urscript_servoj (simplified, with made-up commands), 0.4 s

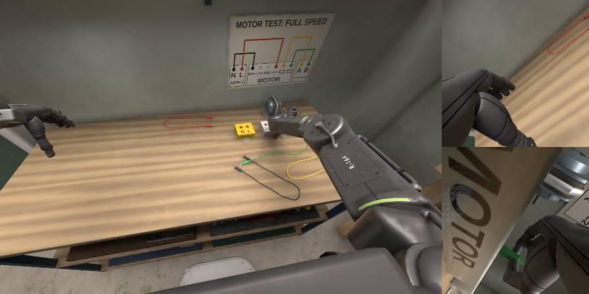R joints 78 24 -135 37 -151 58 -135, 681 -491 58, -5 -96 -27, 100 -5 -2, 1, tips 15 30 90, 16 49 93, 5 38 52, -9 36 47, -18 35 43. L joints 143 83 -126 124 80 -72 42, 459 337 285, 0 0 -100, -100 0 0, 81, tips 13 10 103, 18 -89 104, 3 -90 105, -11 -90 102, -24 -88 86. Torso joints 707. Base. Head -9 50. Camera 132 -11 573, 63 -10 -77, -15 -99 0
right: servoj([1.3602, 0.4236, -2.3632, 0.6544, -2.6302, 1.0140, -2.3480])
right: rq_move(253)
right: set_thumb([0.015, 0.030, 0.090])
right: set_index([0.016, 0.049, 0.093])
right: set_middle([0.005, 0.038, 0.052])
right: set_ring([-0.009, 0.036, 0.047])
right: set_little([-0.018, 0.035, 0.043])
left: servoj([2.4882, 1.4441, -2.2029, 2.1580, 1.3922, -1.2501, 0.7327])
left: rq_move(0)
left: set_thumb([0.013, 0.010, 0.103])
left: set_index([0.018, -0.089, 0.104])
left: set_middle([0.003, -0.090, 0.105])
left: set_ring([-0.011, -0.090, 0.102])
left: set_little([-0.024, -0.088, 0.086])
set_torso([0.707])
set_base([0.000, 0.000, 0.0000])
set_head([-0.1555, 0.8722])

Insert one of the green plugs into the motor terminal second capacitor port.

right: servoj([1.3637, 0.4295, -2.3658, 0.6636, -2.6323, 1.0172, -2.3477])
right: rq_move(233)
right: set_thumb([0.014, 0.025, 0.090])
right: set_index([0.014, 0.054, 0.092])
right: set_middle([0.005, 0.038, 0.053])
right: set_little([-0.017, 0.034, 0.043])
left: servoj([2.4885, 1.4451, -2.2028, 2.1595, 1.3914, -1.2505, 0.7332])
set_base([0.000, 0.000, 0.0002])
set_head([-0.1537, 0.8725])
